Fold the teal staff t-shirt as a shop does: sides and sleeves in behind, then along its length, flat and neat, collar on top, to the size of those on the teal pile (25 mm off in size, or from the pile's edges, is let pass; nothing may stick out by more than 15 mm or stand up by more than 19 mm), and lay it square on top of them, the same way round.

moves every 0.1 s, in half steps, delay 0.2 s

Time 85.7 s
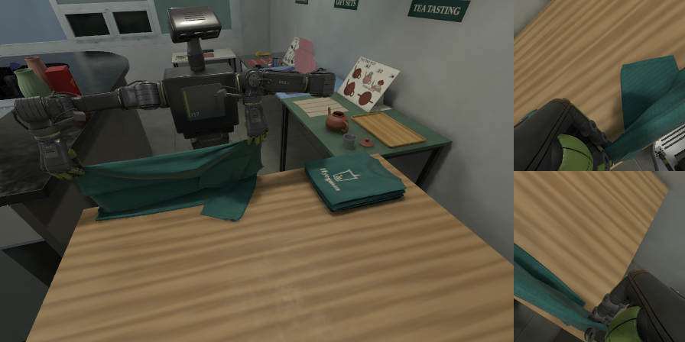C539 R348617399488589544523545414000t516531624i521546624m505546625r487547622l472549609e308583460 L490614437489590542477456587001t515465625i522448626m502450626r488453621l472451609e559573471

R509524472508500501500 L513516457507500503500
R509528472506500501500 L513522459507500503500
R509528472507500503500 L512526465507500503500
R508530474509500503500 L510532468506500501500
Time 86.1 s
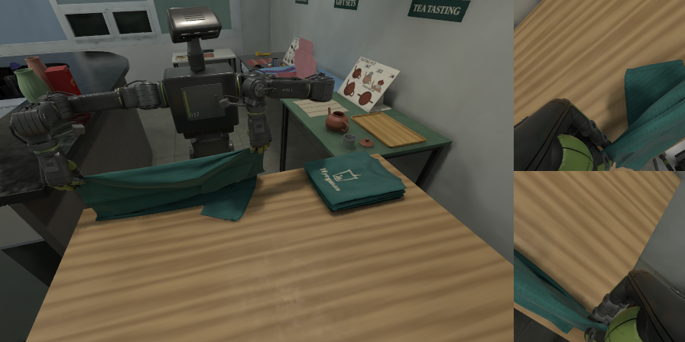C539 R349623392487586549522551417000t516531624i521546624m505546625r487547622l472549609e311580452 L492618427487587547478451584001t515465625i522448626m502450626r488453621l472451609e557576467

R508530474507500503500 L511536470506500501500
R508530476507500503500 L509536472507500503500
R508530476507500503500 L509536472507500503500
R508528478509500503500 L510536474506500501500
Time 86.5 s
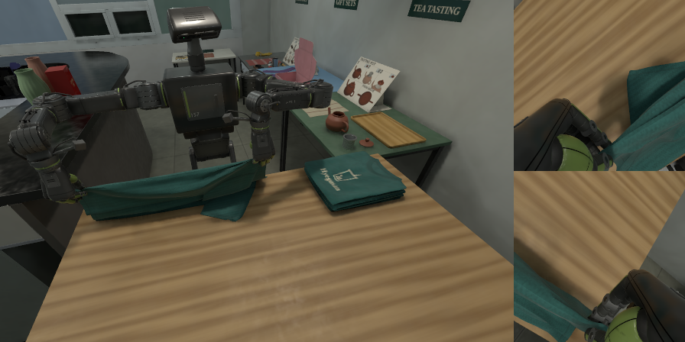C539 R351630386486582555521557420000t516531624i521546624m505546625r487547622l472549609e315578445 L494625420486584552479446581001t515465625i522448626m502450626r488453621l472451609e555581464

R508528478509500503500 L508534478504500501500
R507528481507500503500e523492468 L507534481504500501500
R507526482506500501500 L507534482504500501500e490512488
R505520485506500501500 L505530485504500501500e490508488
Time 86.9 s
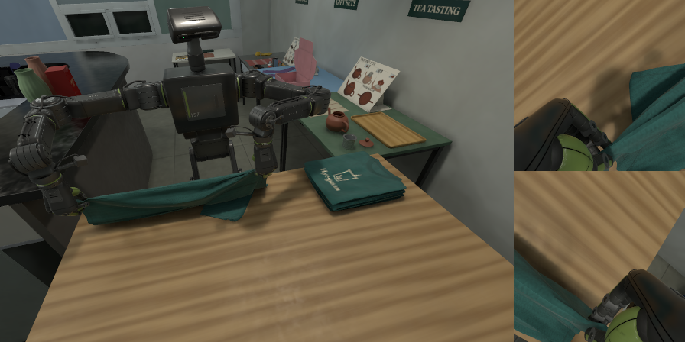C539 R352637381484578560520562424000t516531624i521546624m505546625r487547622l472549609e320577437 L496634415485581556479442579001t515465625i522449626m502450626r488453621l472451609e553585461

R506520487507500503500 L506526487504500501500
R504518489505500503500 L504524489504500501500
R504514491502500502500 L505522493502500502500
R503508495502500500500 L504512497
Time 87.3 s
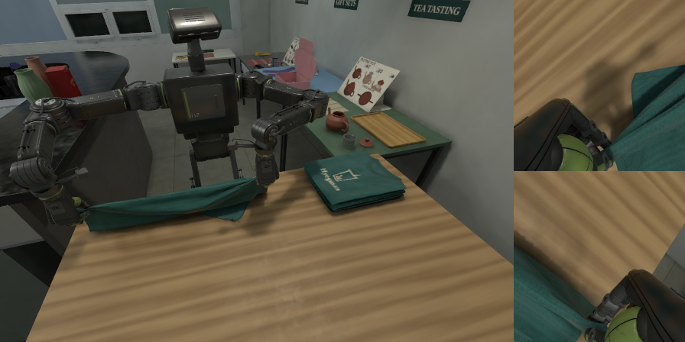C539 R353642377483575564519566428000t516531624i521546624m505546625r487547622l472549609e324577431 L497640411485579559480439576001t515465625i522449626m502450626r488453621l472451609e551587459

L502502502
hold
hold
hold
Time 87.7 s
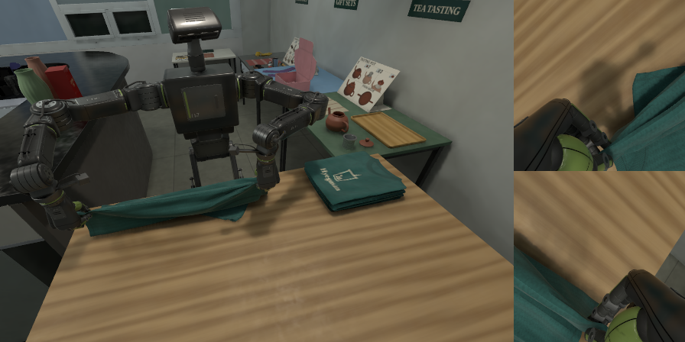C539 R354644376483574565519567428000t516531624i521546624m505546625r487547622l472549609e325578430 L497642411485579560480439576001t515465625i522449626m502450626r488453621l472451609e551588459

hold
hold
hold
L500498502
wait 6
R504502491 L505504493
R508508478 L507510482
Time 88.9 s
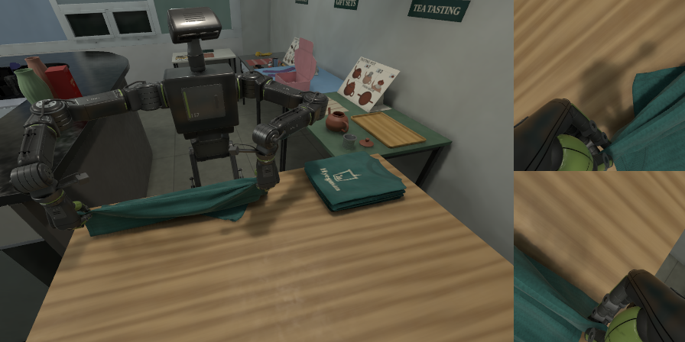C539 R354644376483574565519567428000t516531624i521546624m505546625r487547622l472549609e325578430 L497642411485579559480439576001t515465625i522449626m502450626r488453621l472451609e551588459

R511512470 L508518474
R510516468 L509522472
R510518466 L511524470
R510522466 L511526470
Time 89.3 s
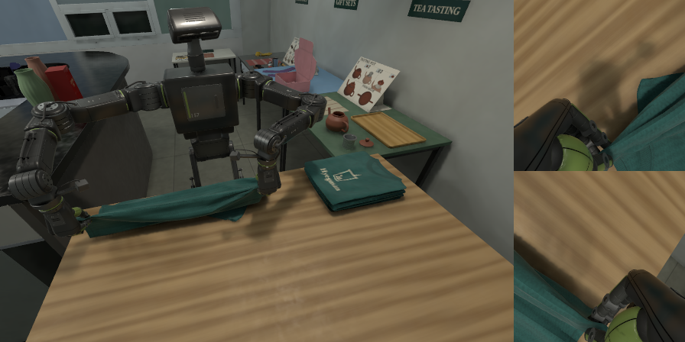C539 R355647370483574565519567428000t516531624i521546624m505546625r487547622l472549609e330579425 L498646405485579560480438576001t515465625i522449626m502450626r488453621l472451609e548590457

R510526466496500501500 L511530470
R510528466494500501500 L511532470
R510530468494500499500 L509532470
R511530470496500499500 L507532472
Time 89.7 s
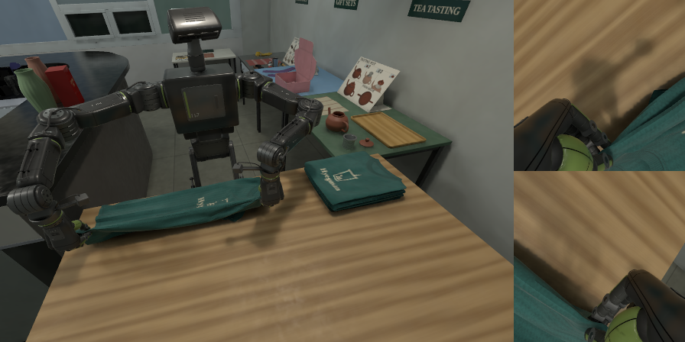C539 R357653361483575563519566427000t516531624i521546624m505546625r487547622l472549609e338582418 L500653398484579560480438576001t515465625i522449626m502450626r488453621l472451609e544593453

R508528474496500499500 L506534477
R506528479494500499500 L507532481
R505524483494500499500 L506526487e484510491
R506518489 L506522491e486504490
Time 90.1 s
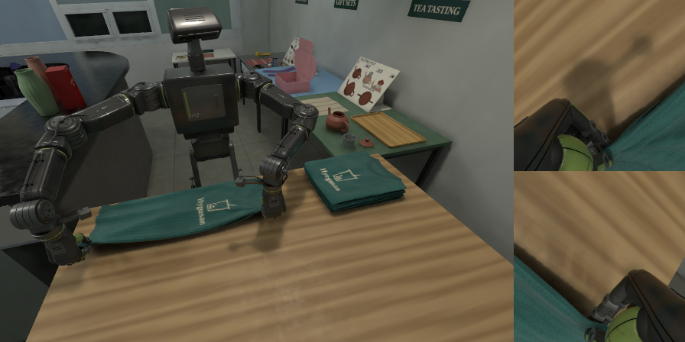C539 R359660355484578561520563425000t516531624i521546624m505546625r487547622l472549609e344587414 L502661392485579560480438576001t515465625i522449626m502450626r488453621l472451609e540597450

R505508495 L503512495
R502502502498500500500
hold
R500496502
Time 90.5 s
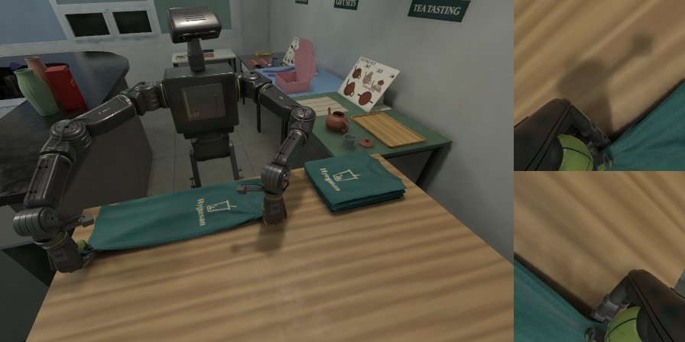C539 R360664353484579560520562424000t516531624i521546624m505546625r487547622l472549609e346589413 L502664390485579560480438576001t515465625i522449626m502450626r488453621l472451609e538597449

hold
hold
hold
hold
R504498497 L502498498
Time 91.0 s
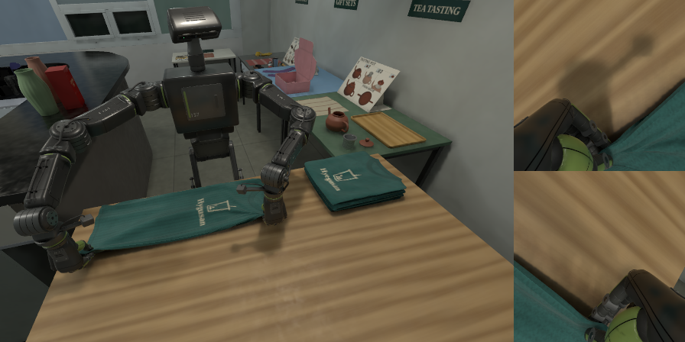C539 R360664353484579560520562424000t516531624i521546624m505546625r487547622l472549609e346589413 L502664390485579559480439576001t515465625i522449626m502450626r488453621l472451609e538597449

R504498491 L505500493
R506498487498500500500 L504500489
R504498489496500499500 L504500489
R503498495
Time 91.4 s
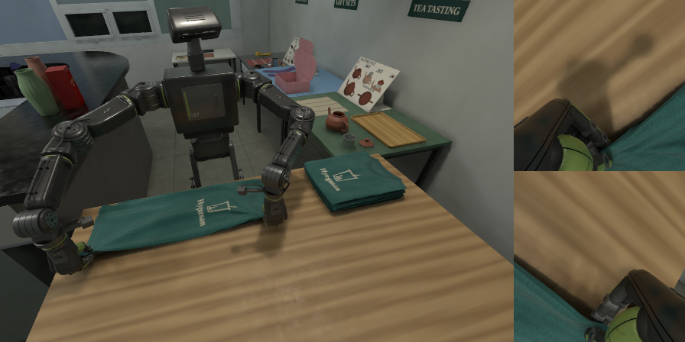C539 R360664350484579559520561423000t516531624i521546624m505546625r487547622l472549609e349589412 L503664388485579559480439576001t515465625i522449626m502450626r488453621l472451609e537597448

hold
hold
hold
hold
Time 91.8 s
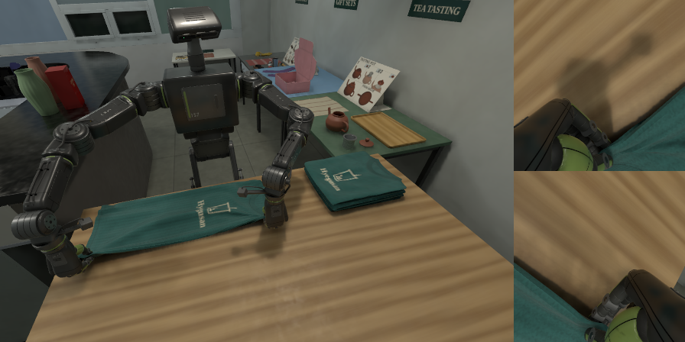C539 R361664349485580558521560423000t516531624i521546624m505546625r487547622l472549609e350590411 L503664387485579559480439576001t515465625i522449626m502450626r488453621l472451609e536598447

hold
R500494502t503527489i499487494m499495497r500503500l499503501 L500496502t504467485i497516493m502506496r499497501l499497501
R500490502t501509497i500507502m498511501r499514502l497512502 L502492502498500500500t502488495i498498499m501491500r499485502l497487502
R502488502498500500500t500487500i501530503m499529501r499532502l499530501 L502490500496500499500t500515499i500476500m500477501r498470501l498473502
R502490502496500499500t500478501i501535501m500531501r500529500l501531499 L502490498494498499500t500528500i500472500m501475500r499471501l502468499
R502490500494500499500t499476501i501528498m501520499r501518498 L502490498492500499500t500530500i499477499m502481499r501483499
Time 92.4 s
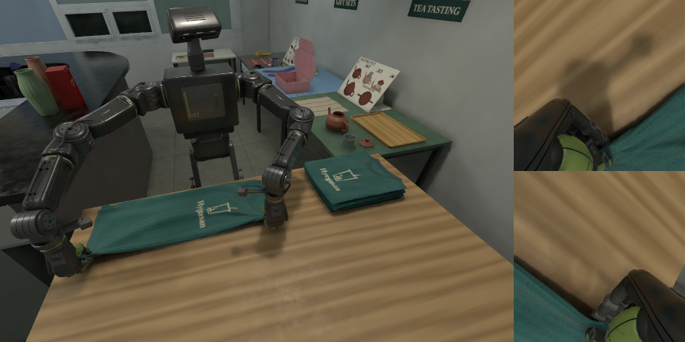C539 R361663349485580558521560422009t516533623i520556627m503558626r486562624l470563612e349589412 L503663387485580558480440577008t515463624i521441626m503439626r486438623l469437612e537597448

R504488497491500497500t500487501m501512499r501508498l502510498 L504490497491500497500t500515500i499487499m501487499r502491498
R503488495489500498500t500496500r501505499 L501490496489500498500r501494498
R503488493487500498500i500501500e487486508 L503490495487500496500i500498500
R504488491485500497500t500501500 L504490491485500497500t500499500r500498500
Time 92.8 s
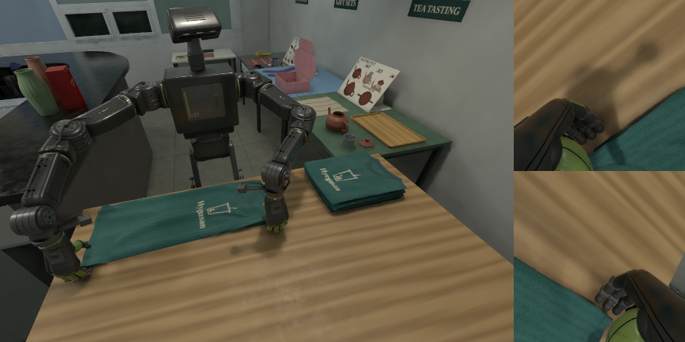C539 R361661348486584553522554419058t515510624i521583625m504582625r487582622l472585609e346588413 L503662385486584553479446581058t515491625i521417626m504418625r487418622l473415610e539596449

R504486489483500495500 L506488489483500497500
R506484487481500495500 L506486487481500495500
R506482487479500494500 L504482487479500494500
R504476487475500494500 L504478487477500494500
